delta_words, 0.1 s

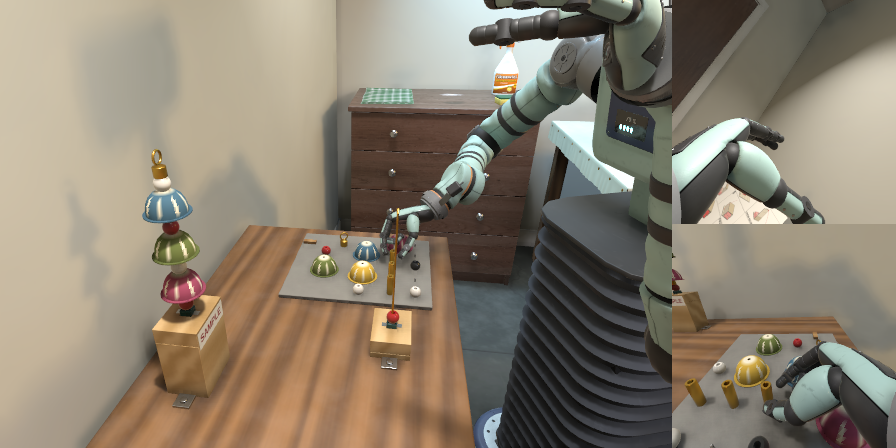R 109 447 764, -30 67 -68, -91 0 40, 10, tips 13 24 105, 13 55 105, 5 36 63. L 98 8 306, -98 -1 20, 19 34 92, 81, tips 13 10 103, 18 -89 104, 3 -90 105. Base. Camera 483, -1 45 89, 100 1 0

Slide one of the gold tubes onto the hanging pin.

R left 4 down 11 near 9 close 8t500506500i500495500m500500500 L right 0 tipaway 0t500500500m500500500 B500500500
